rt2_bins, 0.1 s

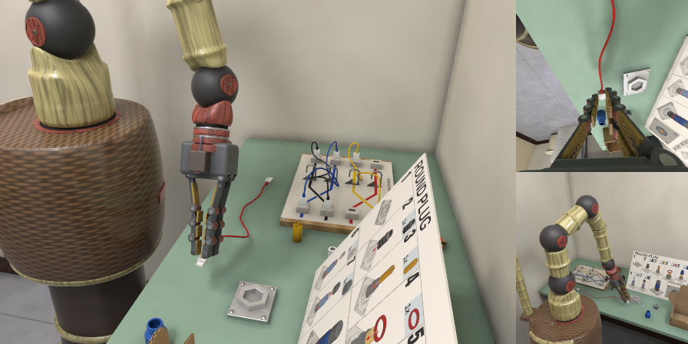R 345 -272 79, -5 -44 -90, 95 -30 9, 15. Camera 468 -887 531, -4 89 -45, 100 4 0

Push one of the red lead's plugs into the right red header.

0 135 138 136 140 125 128 255
